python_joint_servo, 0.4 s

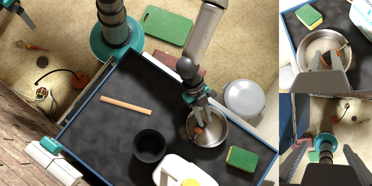R joints 127 6 -100 69 -54 98 -117, 399 41 258, 0 0 -100, 0 -100 0, 80. L joints 28 115 -55 98 60 -47 83, 281 682 81, 27 64 -72, 92 -40 -1, 21. Torso joints 277. Camera 509 584 991, -18 -15 -97, -60 80 -1
right.servo_j([2.213, 0.106, -1.740, 1.208, -0.941, 1.715, -2.049])
right.gripper.move(0.080)
left.servo_j([0.485, 2.002, -0.964, 1.718, 1.039, -0.816, 1.455])
left.gripper.move(0.021)
torso.move(0.277)

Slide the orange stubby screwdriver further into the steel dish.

left.servo_j([0.492, 2.069, -1.065, 1.658, 1.297, -0.507, 1.009])
left.gripper.move(0.057)
